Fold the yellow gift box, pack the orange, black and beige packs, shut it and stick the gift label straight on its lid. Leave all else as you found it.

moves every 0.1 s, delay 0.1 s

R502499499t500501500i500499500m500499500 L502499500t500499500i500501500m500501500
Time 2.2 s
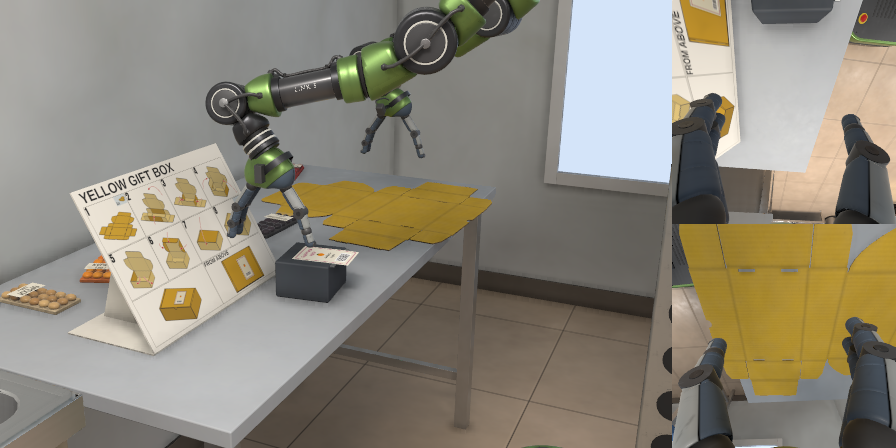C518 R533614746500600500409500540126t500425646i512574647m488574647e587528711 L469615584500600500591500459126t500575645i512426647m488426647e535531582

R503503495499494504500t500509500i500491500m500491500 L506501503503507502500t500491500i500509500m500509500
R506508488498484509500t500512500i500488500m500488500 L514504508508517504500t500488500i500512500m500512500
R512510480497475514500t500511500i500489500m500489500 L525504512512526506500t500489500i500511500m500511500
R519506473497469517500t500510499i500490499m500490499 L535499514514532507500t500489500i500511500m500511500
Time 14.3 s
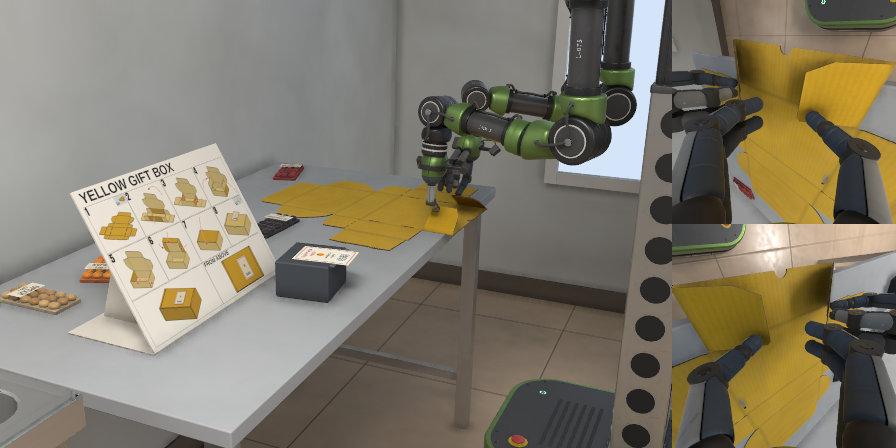C518 R574641751466582453459442429048t500465646i512531647m488531647e672587759 L562641729522582553461557428048t500535646i512469647m488469647e623587656

R501520498t500497500 L502521501
R501513499t500499500 Lt500501500
Rt500501500 L501507499t500499500
R501506499t500501500
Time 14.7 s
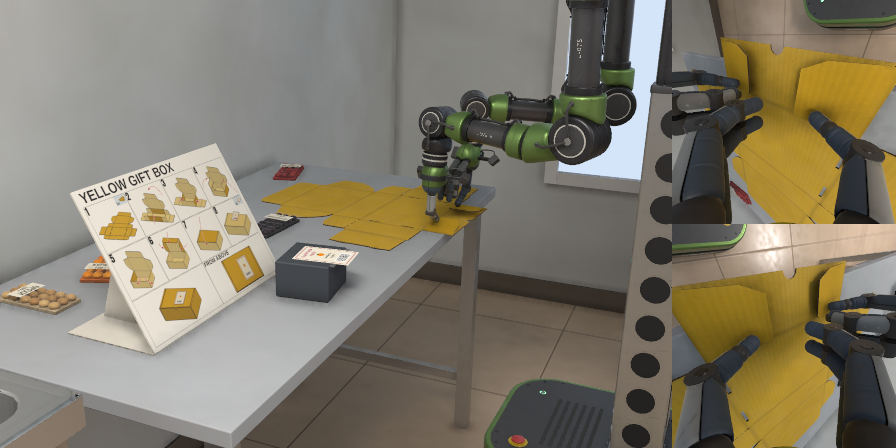C518 R574646751466582454459443429049t500465646i512531647m488531647e672587759 L562646729521582553461557428050t500536646i512469647m488469647e623587656

Lt500500501
Rt500500501 Lt500500501
hold
R500500497 L502501502t500500501
R500486498 L502486502
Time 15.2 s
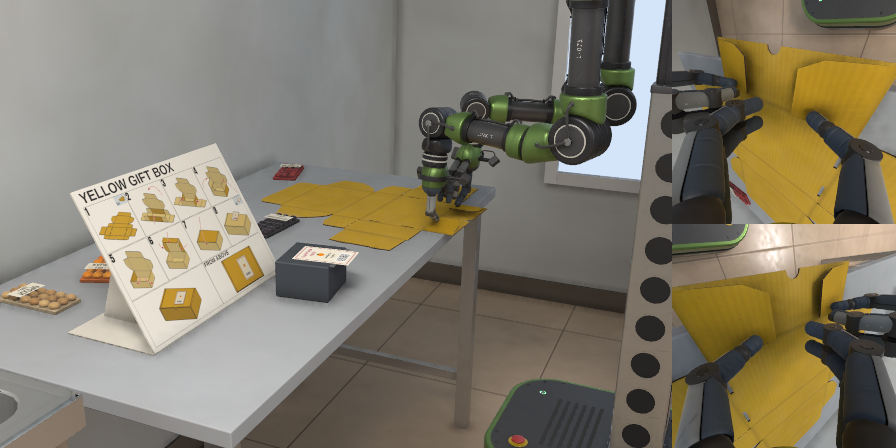C518 R574647751466582454459443429046t500468645i512531647m488531647e672587759 L562646728521583552460556427047t500534646i512469647m488469647e623587656

R499469499 L501469502
R498455503 L497455500
R498450510 L491451497t500499499
R495458521t500501500 L480458493
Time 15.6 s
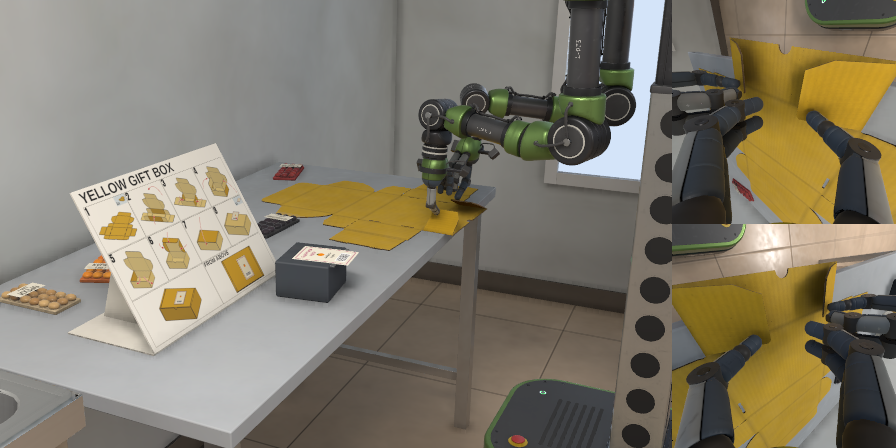C518 R574640751466582454459443429047t500466646i512531647m488531647e672587759 L562640729521582553461557428048t500534646i512469647m488469647e623587656

R491469535t500502499 L466469490
R485481551 L449480486t500499500
R480490564 L435490484
R472501572 L424501486
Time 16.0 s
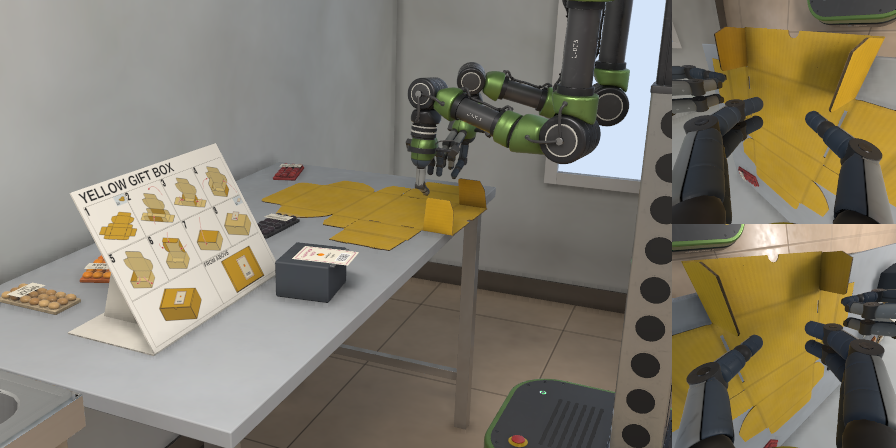C518 R571628760466581453459442429046t500468646i512531647m488531647e667587759 L553628726521582553461557428046t500533645i512469647m488469647e617587661

R466511575 L418511490
R460520575 L416520495
R458525574 L415525498
R458527570 L418527500
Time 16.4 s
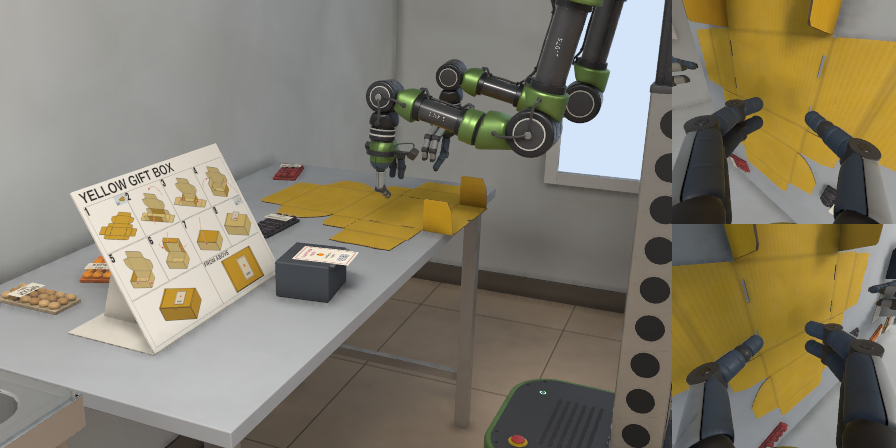C518 R561630783466581452459442430045t500468645i512531647m488531647e653586765 L528631723522581554461558428046t500532646i512469647m488469647e600585669

R460526566 L424526501
R465524557 L434523501
R471519547 L446519501
R482513531 L464512500
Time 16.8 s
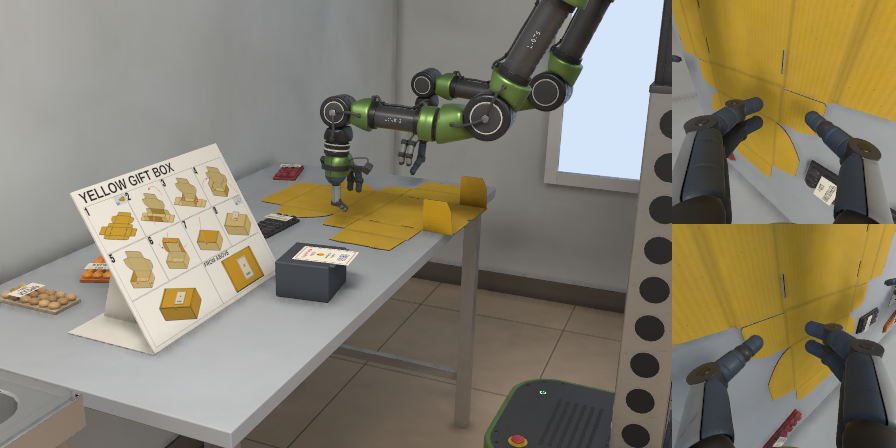C518 R548639804466581452459442430045t500468645i512531647m488531647e635580777 L503639723523581554461558428046t500532646i512469647m488469647e578577676

R491506516
hold
hold
hold
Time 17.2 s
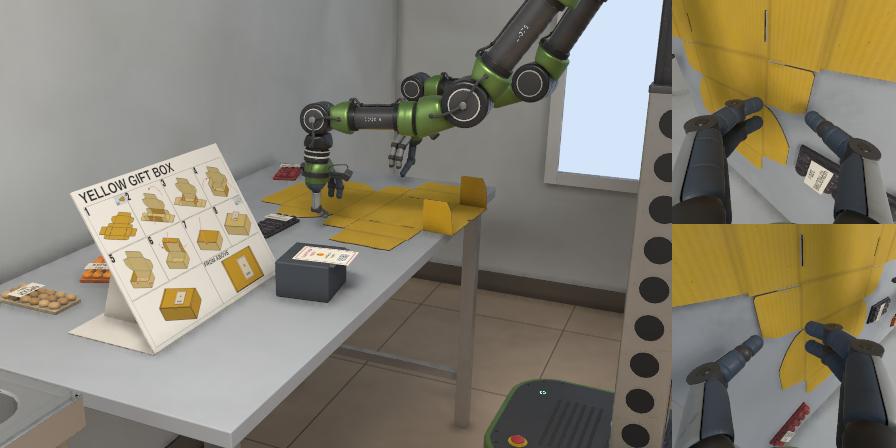C518 R543642812466581453459442430045t500468645i512531647m488531647e629576782 L493642723522582553461558428046t500532646i512469647m488469647e569572678

hold
hold
hold
R500499500 L500500501
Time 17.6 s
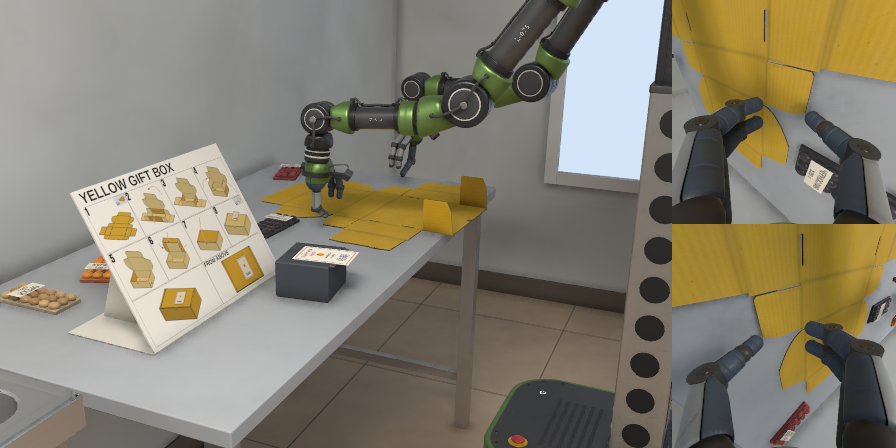C518 R543642812466581453459442429045t500468645i512531647m488531647e629576782 L493642723522582553461557428046t500532646i512469647m488469647e569572678

R499499500
hold
L500499500
hold
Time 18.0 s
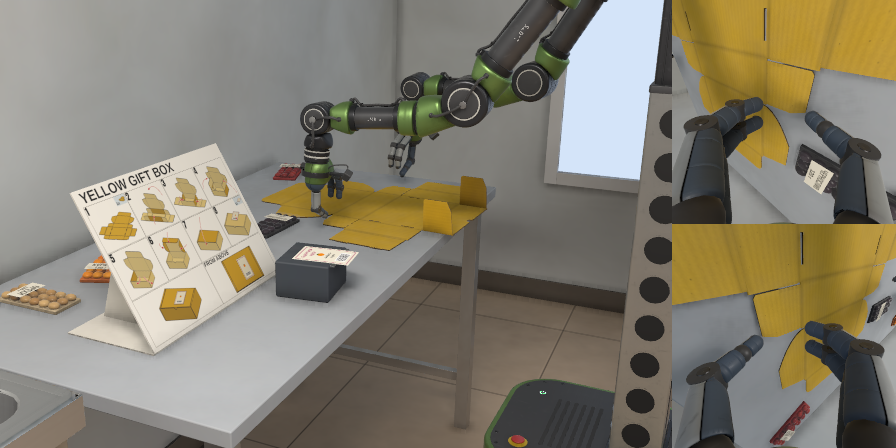C518 R543642812466581453459442429045t500468645i512531647m488531647e629576782 L493642724522582553461557428046t500532646i512469647m488469647e569572678

hold
hold
R502509497 L502508500
R502517496 L504517502
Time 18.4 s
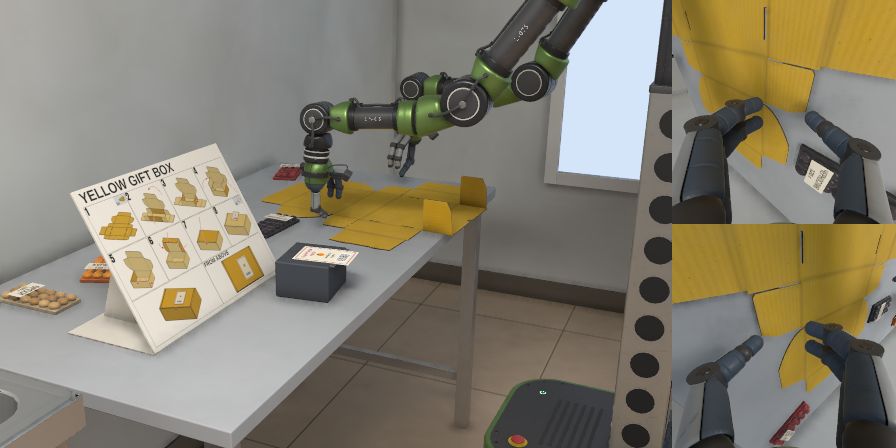C518 R542642812466581453459442429045t500468645i512531647m488531647e628576782 L493643724522582553461557428046t500532646i512469647m488469647e568572678

R501523494 L505522503
R499521495 L505521504
R498514493 L505514506
R496508491 L506508508
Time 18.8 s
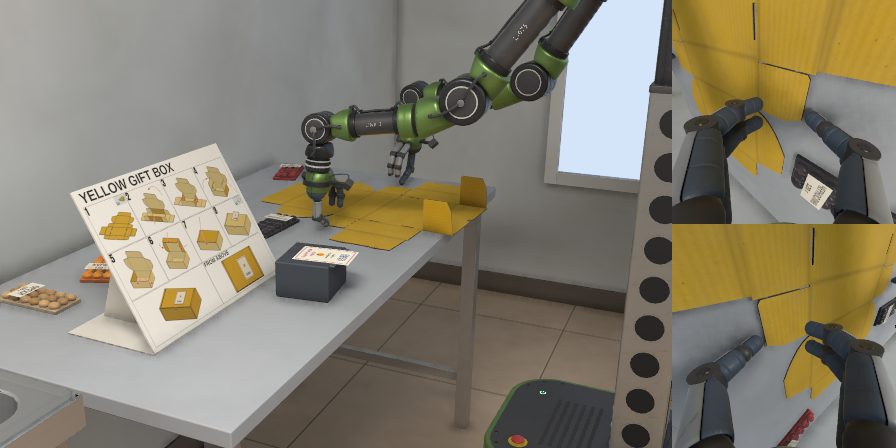C518 R542649811466581453459442429045t500468645i512531647m488531647e628576782 L494649725522582553461557428046t500532646i512469647m488469647e568571679

R495504488 L508504510
R495502487t500498501 L509502511
R496499490t500497501 L509500510t500503500
R497497494500499500500t500496501 L509497509501499499500t500503501
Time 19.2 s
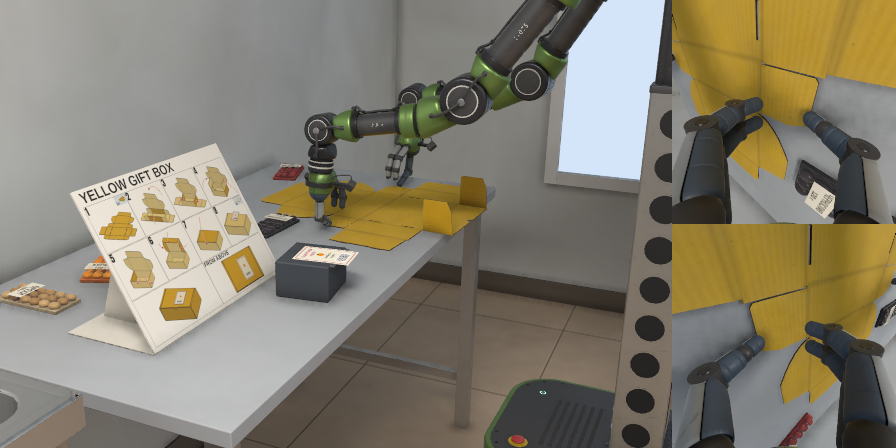C518 R541650808466582454459443429044t500469645i512531647m488531647e627575781 L495649727521582553461557428045t500531645i512469647m488469647e568571680

R497494498499498500500t500498501 L510494508501498499500t500501501
R498490502499497500500 L511491508501497499500
R498485504499497501500t500501501 L513486508501497499500t500496500
R498481504499497501500t500504500 L513481509501497499500t500494499
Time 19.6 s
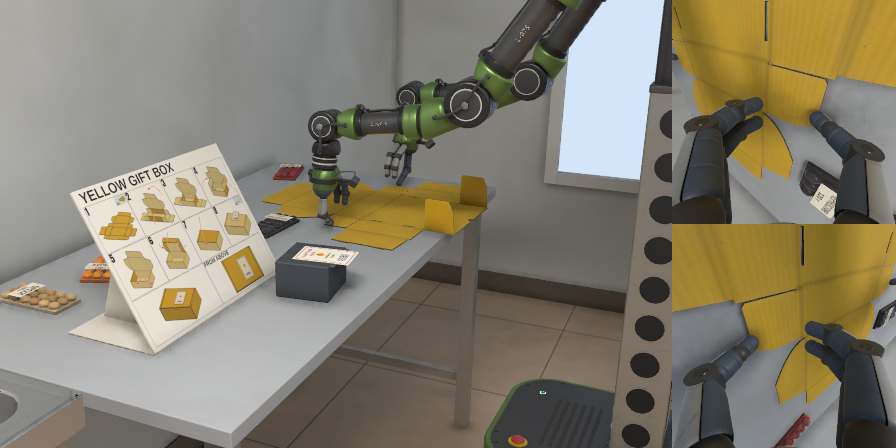C518 R540648808467582453460443428051t500462646i512531647m488531647e626575781 L497648729520582553462556427052t500538646i512469647m488469647e571572680

R497477500499497501500t500507499 L513477510t500493499
R495474494t500509499 L513475512501498499500t500491499
R492473487t500510499 L513474516t500490499
R490474480t500511499 L514475521t500488499
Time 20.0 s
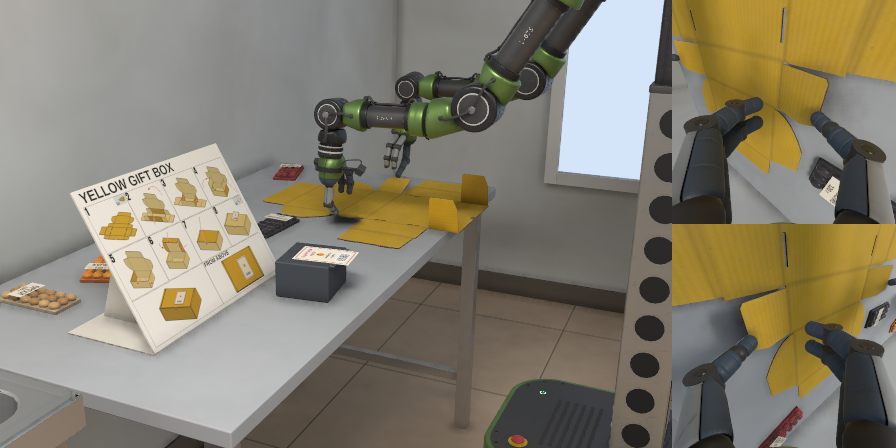C518 R539641809468582453462443427052t500461646i512531647m488531647e626575782 L500641732518583553464556425052t500539646i512469647m488469647e575575680

R488478474t500512498 L516479527t500487498
R486482469t500513498 L518483531t500486498
R484489466t500513498 L519490535t500487499
R483496464 L520497536t500493500
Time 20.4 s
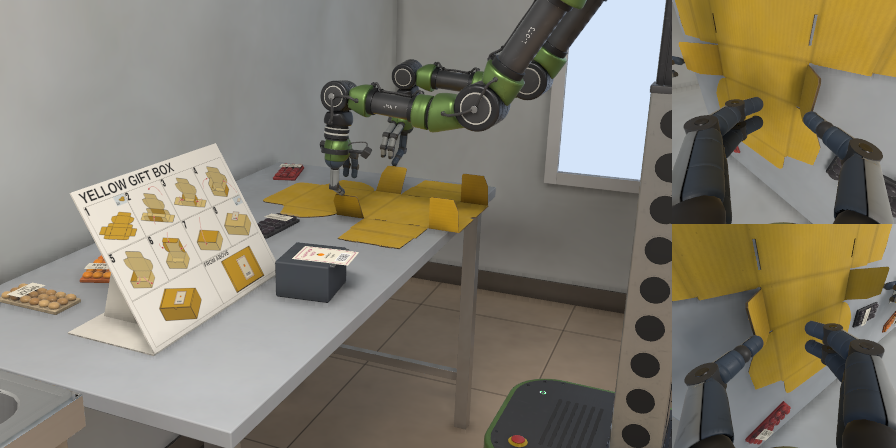C518 R536632803469583454462444426042t500472644i512531647m488531647e625575780 L504632739517583553464555425040t500526643i512469647m488469647e576575682

R483501463t500500501 L519501535t500501502
R483504463t500494503 L519504534t500507503
R484509465t500490504 L519509533t500511503
R485515467t500487504 L518515531t500513503
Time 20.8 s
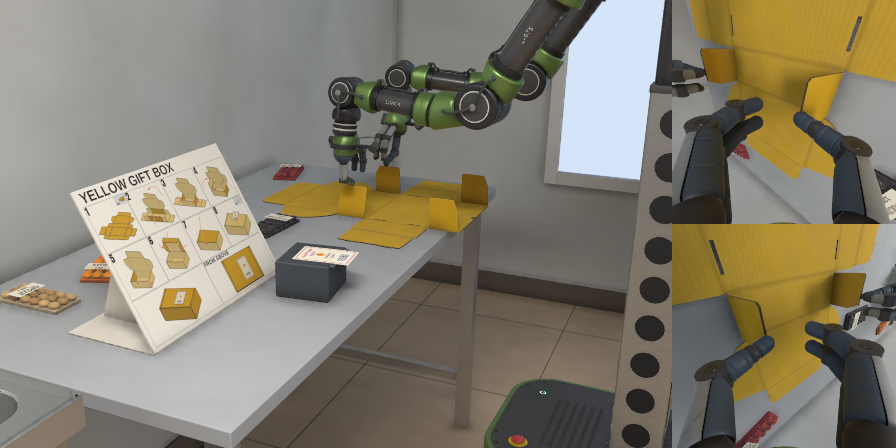C518 R530632792468582452463443427033t500481642i512531647m488531647e623574776 L509632750519582554465557426033t500520643i512469647m488469647e578575686

R488521472t500485504 L516521527t500514503
R490526477t500483504 L513526522t500516503
R494530485t500481504 L509529514t500517503
R496528490t500488501 L505528509t500511501
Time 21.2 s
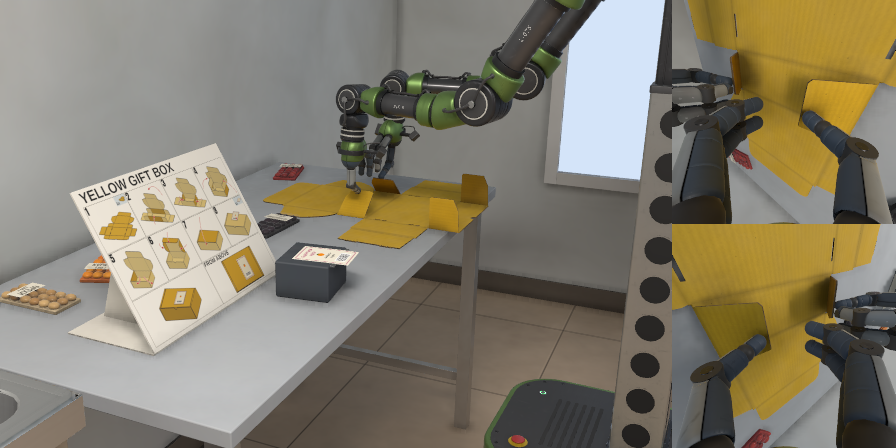C518 R526639783469582452463443427046t500468647i512531647m488531647e620573773 L514639758519582554465557426046t500533646i512469647m488469647e578574689

R499524495 L504524504
R501519498t500497499 L503519501t500502500
R502512499t500500499 L502512499t500500499
Rt500501499 Lt500499500
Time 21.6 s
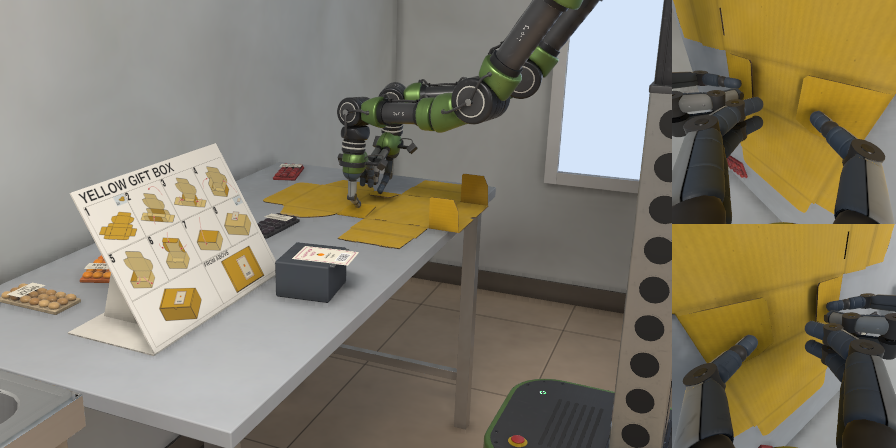C518 R525646782468582452463443427051t500462646i512531647m488531647e618572773 L514646760519582554465557426052t500538646i512469647m488469647e578573691

Rt500501500 Lt500499500
Rt500501500 Lt500499500
R501504498t500501501 Lt500499500
Rt500501501 Lt500499501
